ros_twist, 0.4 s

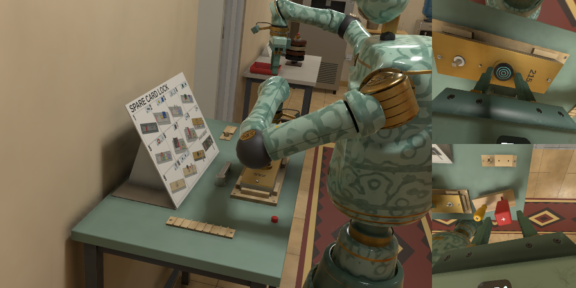R 393 -377 268, 0 0 -100, 25 -97 0, 54. L 345 -11 74, 0 0 -100, -1 100 0, 47. Base. Camera 208 1251 613, 21 -90 -37, -96 -26 8

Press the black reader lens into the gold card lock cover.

right_twist: {linear: {x: 0.000, y: 0.000, z: 0.000}, angular: {x: 0.00, y: 0.00, z: 0.00}}
right_gripper: {position: 0.054}
left_twist: {linear: {x: 0.001, y: 0.000, z: 0.004}, angular: {x: 0.00, y: 0.02, z: 0.00}}
left_gripper: {position: 0.047}
cmd_vel: {linear: {x: 0.000, y: 0.000}, angular: {z: 0.000}}
